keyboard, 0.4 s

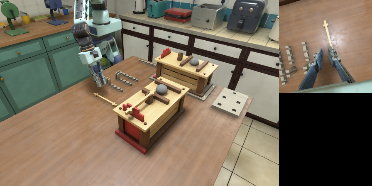R -213 529 806, 25 95 -17, -60 1 -80, 20. Base. Camera 625, 0 60 80, 100 0 0

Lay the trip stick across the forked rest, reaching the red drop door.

> d1 f33 s25
